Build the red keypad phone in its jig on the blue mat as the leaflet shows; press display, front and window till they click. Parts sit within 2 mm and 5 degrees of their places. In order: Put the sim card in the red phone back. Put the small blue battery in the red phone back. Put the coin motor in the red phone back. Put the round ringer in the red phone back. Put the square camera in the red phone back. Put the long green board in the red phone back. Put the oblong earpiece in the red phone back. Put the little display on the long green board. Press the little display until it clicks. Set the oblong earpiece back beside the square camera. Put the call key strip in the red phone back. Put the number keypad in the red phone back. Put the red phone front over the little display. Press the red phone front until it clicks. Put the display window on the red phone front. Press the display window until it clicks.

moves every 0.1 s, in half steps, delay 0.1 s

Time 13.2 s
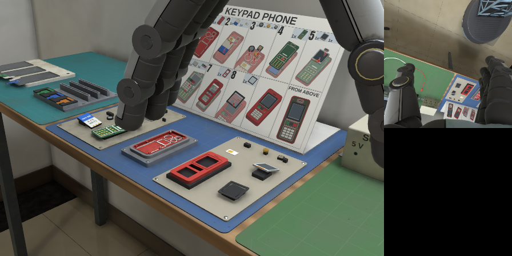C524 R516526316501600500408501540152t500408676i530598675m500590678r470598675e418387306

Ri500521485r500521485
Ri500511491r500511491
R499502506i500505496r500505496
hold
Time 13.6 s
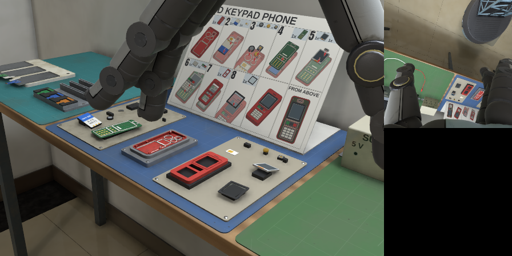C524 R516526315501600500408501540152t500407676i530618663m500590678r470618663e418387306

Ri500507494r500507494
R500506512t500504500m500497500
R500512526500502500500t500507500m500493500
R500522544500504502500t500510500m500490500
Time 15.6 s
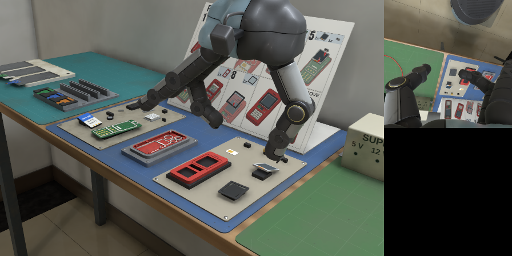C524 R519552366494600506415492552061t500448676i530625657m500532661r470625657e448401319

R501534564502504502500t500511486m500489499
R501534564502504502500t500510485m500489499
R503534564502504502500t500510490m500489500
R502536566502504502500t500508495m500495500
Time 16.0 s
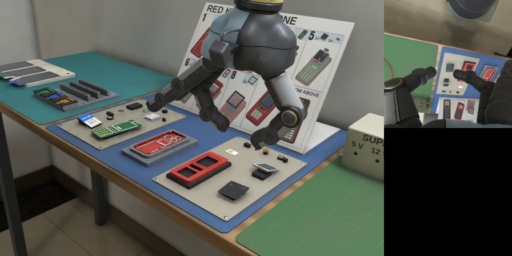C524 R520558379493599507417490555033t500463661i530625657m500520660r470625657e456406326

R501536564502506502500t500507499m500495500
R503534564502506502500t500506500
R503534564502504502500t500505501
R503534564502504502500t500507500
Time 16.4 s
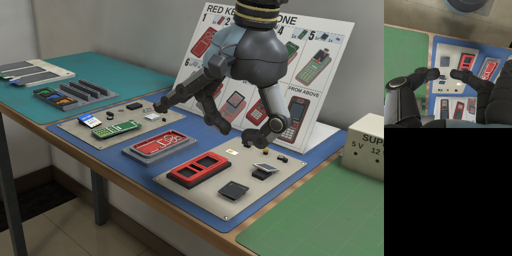C524 R521565391491599509419488558019t500471658i530625657m500514660r470625657e462413333

R501534564502504502500t500509500
R502534566502504502500t500506500
R501534564502506502500t500506500
R501536564500506502500t500505500
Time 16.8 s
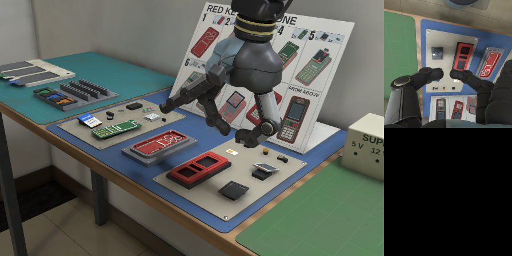C524 R521572404489599510421485560011t500479658i530625657m500513660r470625657e468420341

R503536564500504502500t500505499
R503536564502504502500t500504497i500499501m500493496r500499501
R501536564502504502500t500501499i500500499m500500501r500500499
R501534564502506502500t500501500m500501501
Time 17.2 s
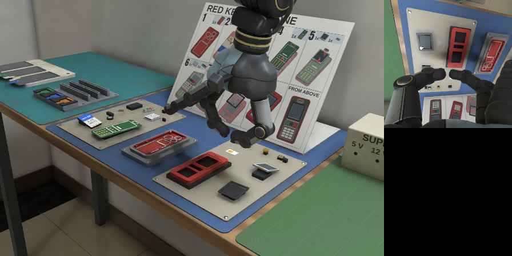C524 R522579417488599512424483563003t500484657i530624657m500510658r470624657e473427349

R502534566502504502500
R503530564502504502500i500503497r500503497
R503524564502504502500i500503497m500501500r500503497
R500526557502504502500i500503497r500503497
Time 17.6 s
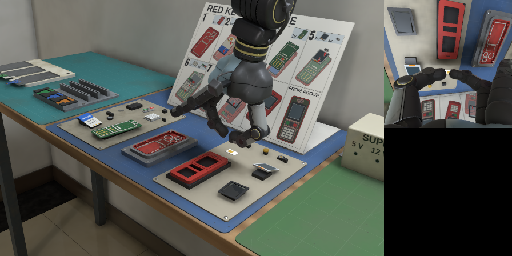C524 R523585430486598513426481565005t500484657i530620661m500513660r470620661e476436357

R501532546502504502500
R500528530i500503497r500503497
Ri500503497r500503497
Ri500503497r500503497
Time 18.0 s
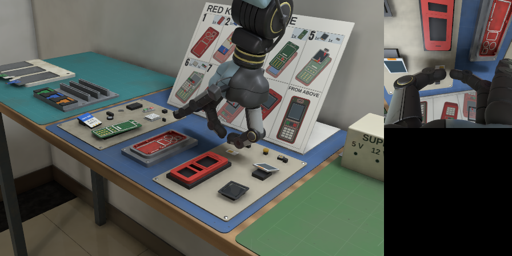C524 R523590438485598514428480566006t500484657i530618663m500513660r470618663e479443363

Ri500504497r500504497
hold
hold
Ri500505496r500505496
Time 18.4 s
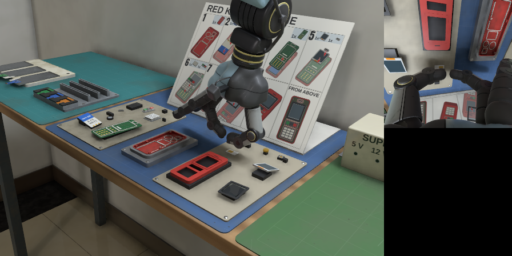C524 R523589438486598515428480566006t500484657i530619662m500513660r470619662e479443362

R502504498i500505496r500505496
hold
R498504502
Ri500502498r500502498
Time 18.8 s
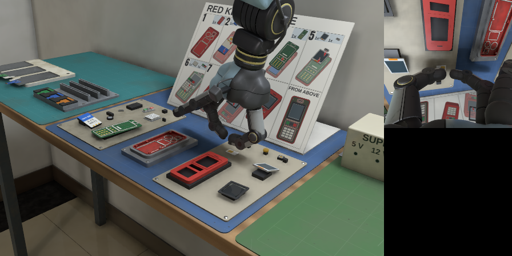C524 R524589437486598515428479566006t500484657i530623659m500513660r470623659e480443362

hold
R495506507
R496520513i500503497r500503497
R496532517498502500500
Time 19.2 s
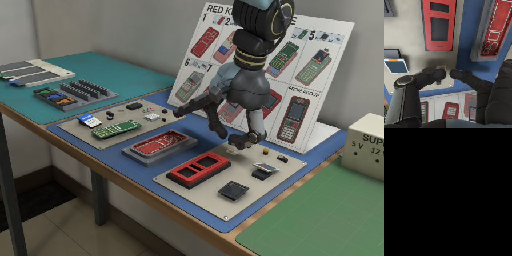C524 R524590437486598515428479566006t500484657i530623659m500513660r470623659e479443362

R498536514
R497528508
R497516505500500498500
R498508502
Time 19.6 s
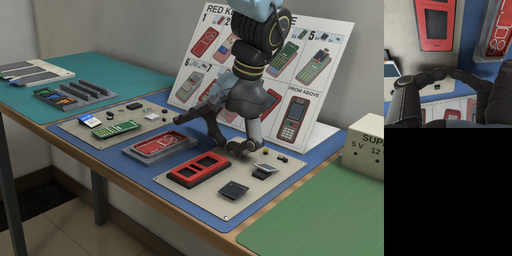C524 R524595439485598514429480567005t500485657i530622659m500513660r470622659e480447366

R503508504t500499502
R507506507
R512506510
R516508512t500498502
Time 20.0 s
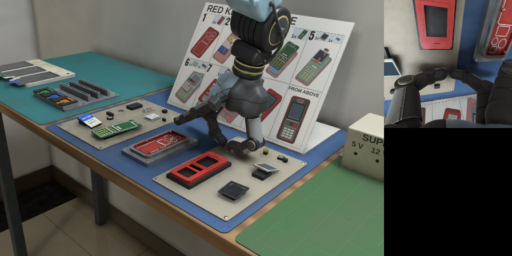C524 R525595440486598514428480567004t500486657i530622659m500513660r470622659e480447366

R518508512
R520506509t500497503
R515506508
R513506504t500496503
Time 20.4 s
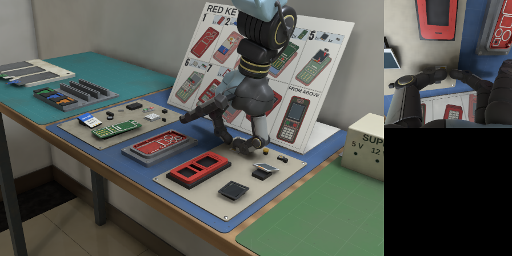C524 R528595443486598514428480567004t500486657i530622659m500513660r470622659e482450367

R506502501
R504496499t500496503
R500480500
R498470500
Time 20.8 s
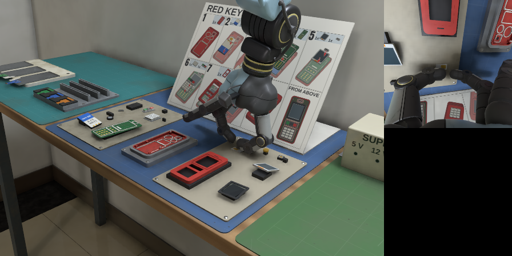C524 R529594443486598514428480567007t500483659i530622659m500513660r470622659e482451366

R498476502t500501499
R498492502t500502498
hold
hold
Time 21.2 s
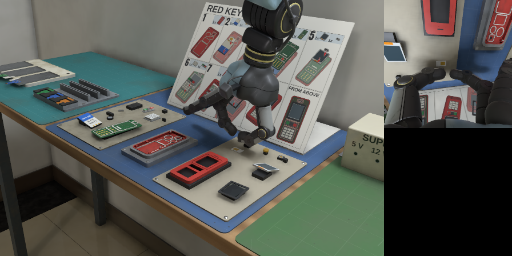C524 R530590443486598514428480567007t500483659i530622659m500513660r470622659e481448365

hold
hold
R497504505
R495504507
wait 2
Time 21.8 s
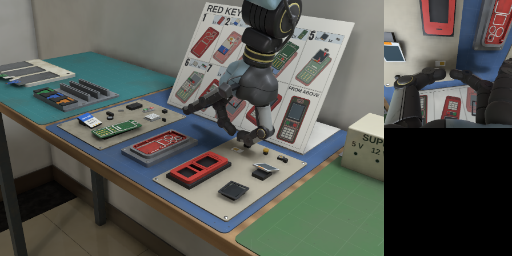C524 R529590443486598514428480567006t500484658i530622659m500513660r470622659e481448366

hold
R492504503
R486504502
R486502498502498500500
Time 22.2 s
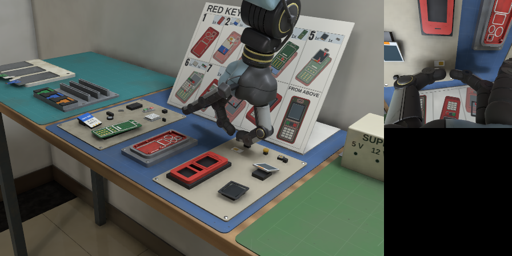C524 R529590444486598514428480567006t500484658i530622659m500513660r470622659e481448366

R489500496
R493500497
hold
hold
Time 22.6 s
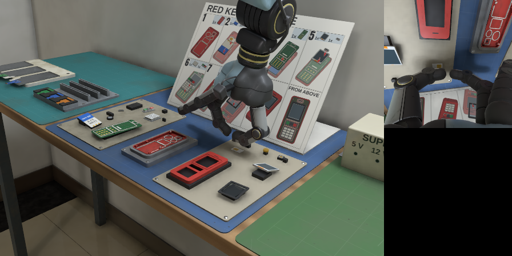C524 R527590443486598515428479566006t500484658i530622659m500513660r470622659e480447365

hold
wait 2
R498502500
hold
hold
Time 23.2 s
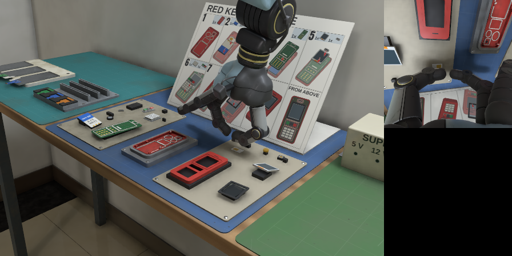C524 R526590443486598515428479566006t500484658i530622659m500513660r470622659e480446365

hold
R498514500
R498526500498502500500
R498532500
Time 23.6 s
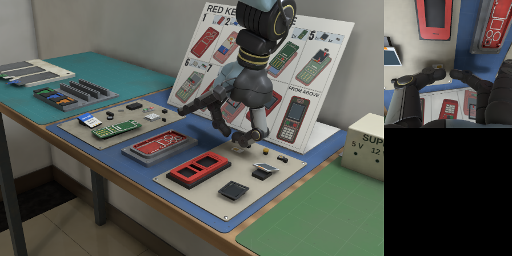C524 R526592443486598515428479566006t500484658i530622659m500513660r470622659e481447365

R498526502
R498516500
hold
R504506501
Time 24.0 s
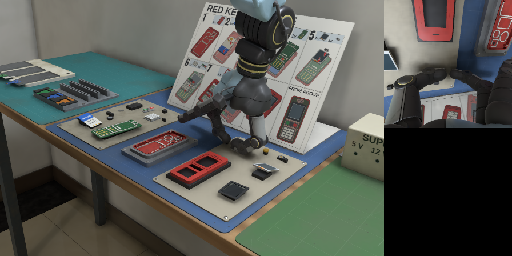C524 R526595443486598514428480567005t500485657i530622659m500513660r470622659e482450366

R508506503
R512506502t500498502
R512506500
R508502501
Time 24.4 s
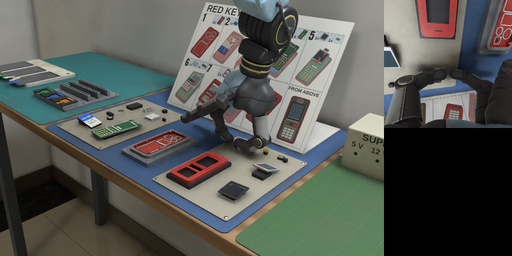C524 R528595443486598514428480567004t500486657i530622659m500513660r470622659e482451366

R502494500t500497503
R498480500
R498468500
R498474502t500500499
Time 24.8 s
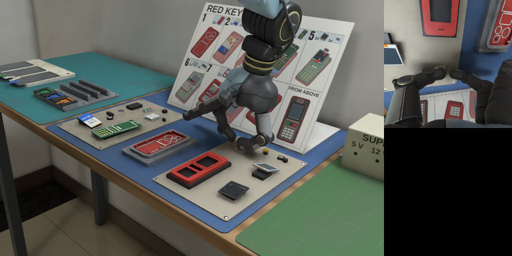C524 R529592443486598514428480567007t500483659i530622659m500513660r470622659e482450366

Rt500501499
hold
hold
R500490500493502491500t500499499m500502500
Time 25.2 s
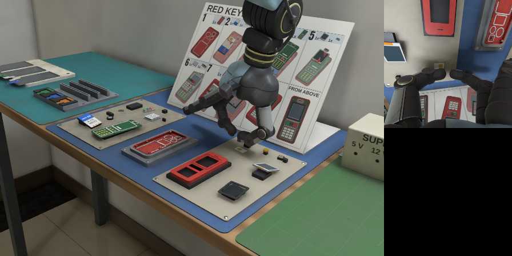C524 R529590443486598514428480567006t500484658i530622659m500513660r470622659e481448365

R504482497485504482500t500495499m500505500
R505494495481504479500t500492500m500509500
R507518495479504479500t500492500
R504522499486504486500
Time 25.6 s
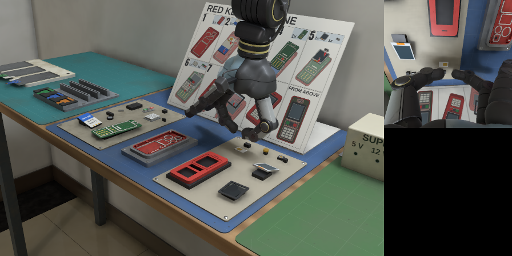C524 R531588441497600506429494570017t500479658i530622659m500519660r470622659e475443372

R501512504493502493500
hold
hold
hold
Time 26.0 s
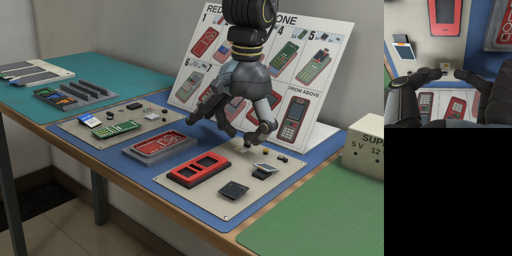C524 R531590441501600501429501571024t500475658i530622659m500523660r470622659e472443378

hold
R500502502
R500502502
R500502500
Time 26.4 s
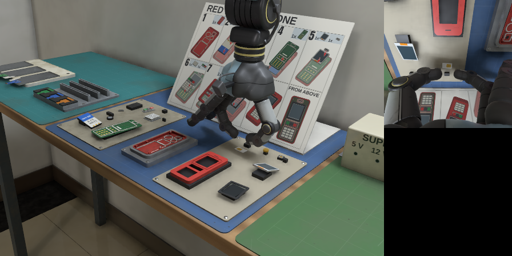C524 R532590440501600501429500571024t500475658i530622659m500523660r470622659e472443377

hold
hold
hold
R500514500
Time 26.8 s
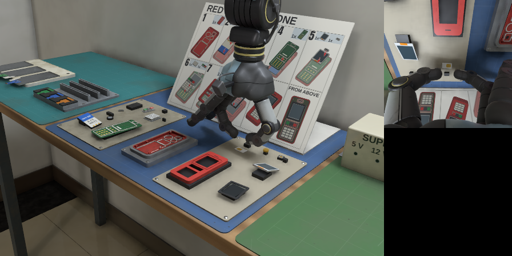C524 R532590440501600501429500571024t500475658i530622659m500523660r470622659e472443377

R498526502
R498532502
R498528500
R498518500
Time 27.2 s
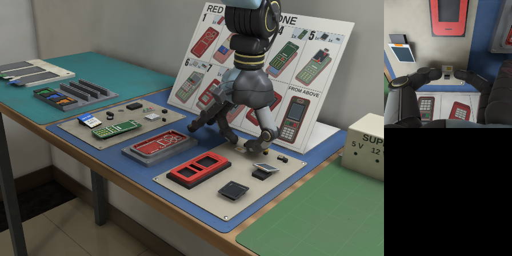C524 R532595440501600501429500571024t500475658i530622659m500523660r470622659e473446378

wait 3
R498506500
R500506500m500501501
R500506500500502500500
Rt500500501
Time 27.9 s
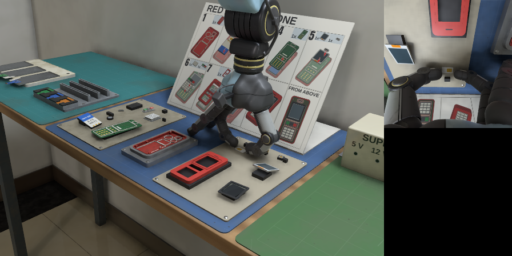C524 R532596440501600501429500571024t500475657i530622659m500522659r470622659e474447378

hold
R498506500
Rt500501501i500502498m500499501r500502498
Rt500505501m500496501
hold
Rt500504500m500495500
Rt500503500m500495500
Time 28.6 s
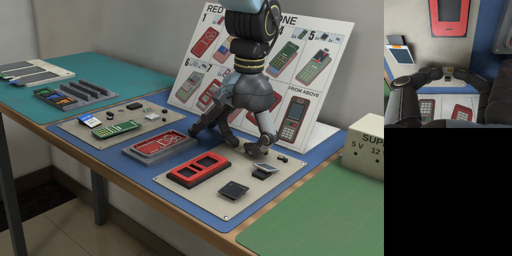C524 R533596440501600501430500572018t500479658i530622660m500520660r470622660e474447378

Rt500499499i500502498m500498499r500502498
Ri500500499r500500499
R498500500i500499500r500499500
R498488502
R500478502t500501500i500502498r500502498
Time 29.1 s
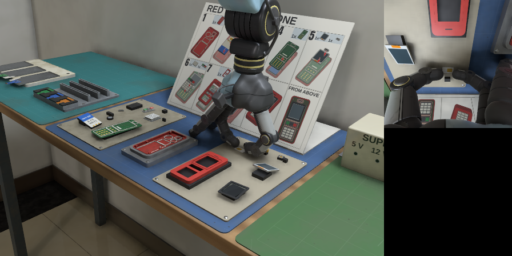C524 R532596440501600501430500571018t500478657i530618663m500519659r470618663e474447378

R494470503
R468464503500498500500
R438460505
R402470506500498500500
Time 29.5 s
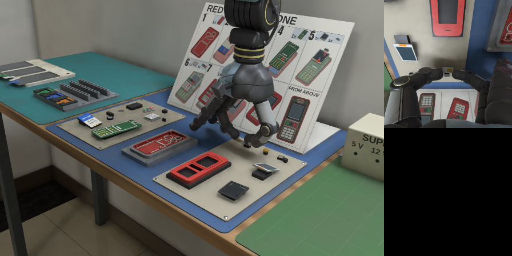C524 R531590440501600501430500571018t500478658i530615665m500519660r470615665e471442377

R380488507498496500500
R368504509
R370512509498496500500i500504496
R390524506
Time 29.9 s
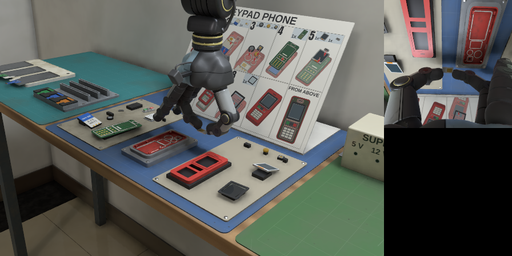C524 R508586442502600501428500570018t500478658i530615665m500519660r470615665e460430380

R418530504
R456524502498498502500
R484510500
hold
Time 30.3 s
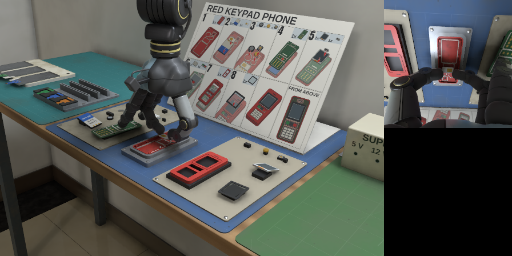C524 R491591443501600501427501569018t500478658i530614666m500519660r470615665e454428385

hold
R498502502500500500500
hold
R498504502
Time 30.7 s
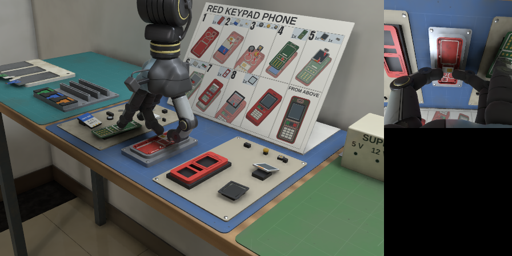C524 R491591443501600500427500568018t500478658i530614666m500519660r470615665e454428385

R496508503
R497510505500498500500
R498510502
hold
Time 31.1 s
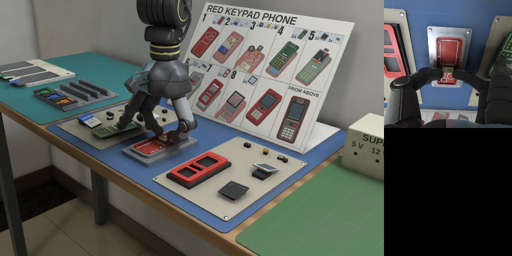C524 R491592443501600501426500568018t500478658i530614666m500519660r470615665e454428386

hold
hold
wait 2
R495502505
R493502505
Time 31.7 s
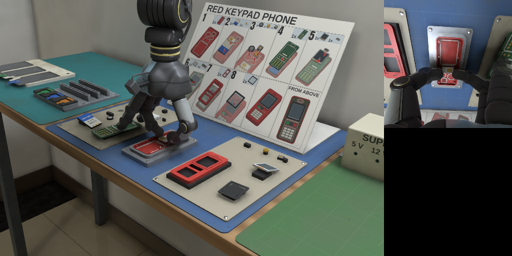C524 R491592443501600501426500568018t500478658i530614666m500519660r470615665e454429386

hold
hold
hold
R497498505
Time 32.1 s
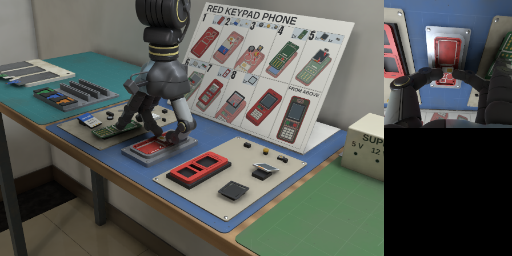C524 R490592443501600501426500568018t500478658i530614666m500519660r470615665e454429386

R495496505
R496496503
R500500498
R500504498
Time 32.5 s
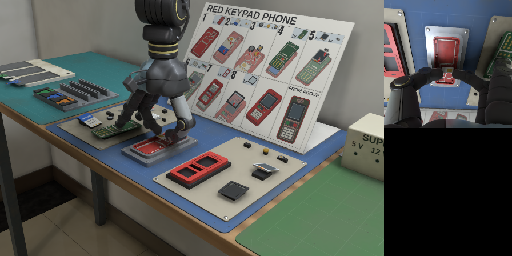C524 R490591444501600501426500568018t500478658i530614666m500519660r470615665e454428386

R500508500
R498508500
hold
R498504500
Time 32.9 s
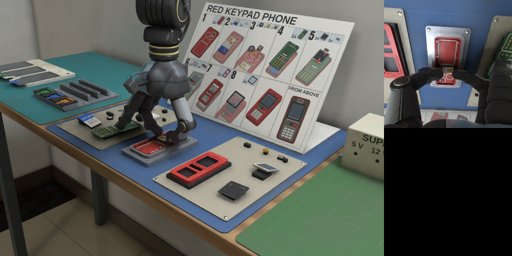C524 R490592443501600501426500568018t500478658i530614666m500519660r470615665e454429386

hold
hold
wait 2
R496498503
R495494505
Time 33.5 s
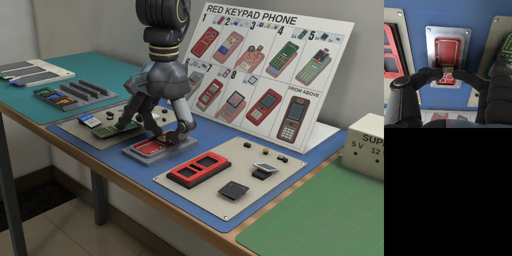C524 R490592443501600501426500568018t500478658i530614666m500519660r470615665e454429386

R498496502
R502500498
R502504498
R498506500
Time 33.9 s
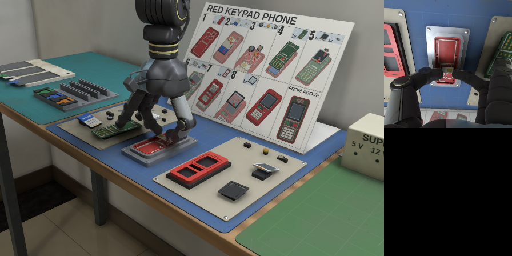C524 R490591443501600501426500568018t500478658i530614666m500519660r470615665e454428386

R498508502
hold
R498504500
hold
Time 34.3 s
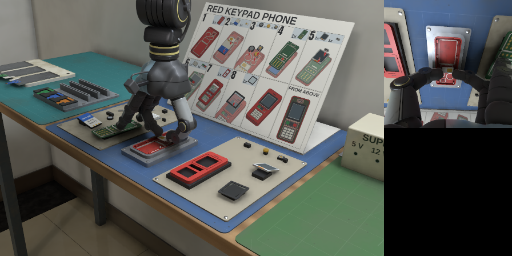C524 R490592443501600501426500568018t500478658i530614666m500519660r470615665e454429386

hold
hold
R500502500
R502502498
R500502498498502500500
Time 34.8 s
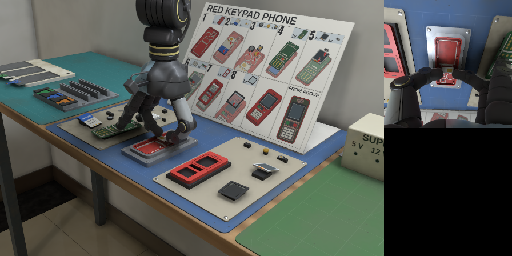C524 R490592443501600501426500568018t500478658i530614666m500519660r470615665e454429386

hold
hold
hold
Ri500505496m500499500r500504497
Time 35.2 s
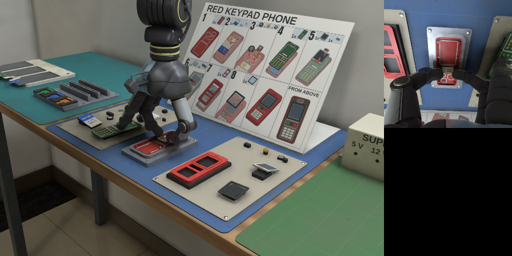C524 R490592443501600500427501568018t500478658i530614666m500519660r470615665e454429386

Ri500502499r500501499
Rt500499500i500501500m500501500r500501500
Rr500499501
Rt500498500m500502500
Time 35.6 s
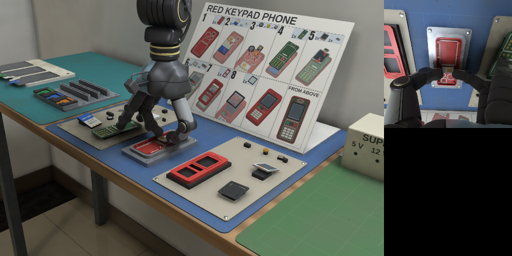C524 R490592443501600500427501568018t500478658i530615665m500519660r470616664e454429386

Rt500498500i500505496m500503500r500504497
Rt500498500i500507494r500506495
Ri500509493r500507494
Ri500505496
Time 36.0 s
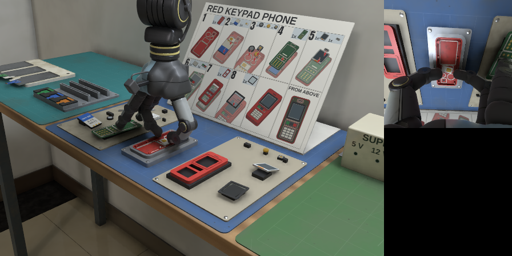C524 R490592443501600500427501568023t500476658i530617664m500522660r470619662e454429386

R496496503i500505496r500505496
R495490505i500504496r500504496
R497480505
R496476503i500503497
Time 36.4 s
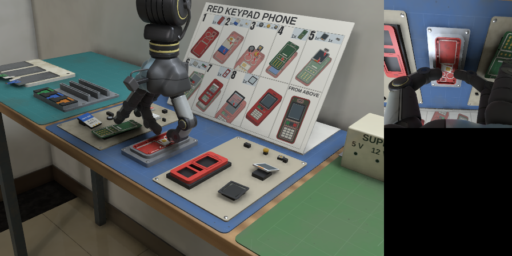C524 R490590443501600500427501568024t500475657i530622660m500522660r470623658e454428386

R498482500i500505496
hold
Ri500503497
R498502502
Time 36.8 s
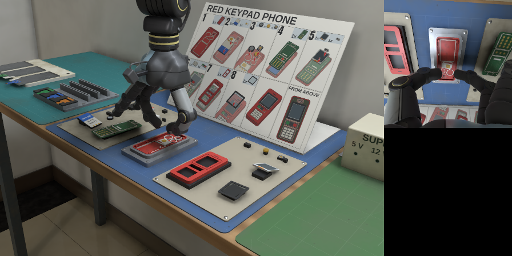C524 R490587443501600500427501568024t500475657i530625657m500522660r470624657e452426384

R498500500500496500500t500502500m500499500
R496498501500480502500t500505500m500495500
R492496501499460504500
R492496499497436507500t500504500m500495500
